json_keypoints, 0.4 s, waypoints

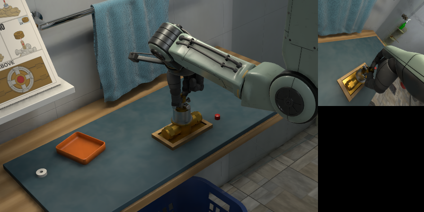R 441 -201 121, -1 1 -100, 10 -100 -1, 8, tips 23 36 128, 24 74 131, 8 53 80, -13 49 71. Camera -98 792 814, 45 -72 -53, -87 -50 -6
{"arm": {"points": [442.0, -202.1, 241.1, 439.6, -187.4, 121.2, 442.3, -215.4, 121.0], "thumb": [22.8, 36.2, 128.3], "index": [23.7, 73.7, 131.2], "middle": [8.3, 53.0, 79.6], "ring": [-13.3, 49.1, 71.0]}}

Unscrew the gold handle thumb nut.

{"arm": {"points": [442.8, -203.1, 240.1, 437.2, -194.4, 120.1, 448.5, -210.9, 120.1], "thumb": [23.3, 44.5, 124.9], "index": [25.8, 61.8, 125.6], "middle": [8.3, 54.1, 75.7], "ring": [-13.3, 51.8, 67.1]}}
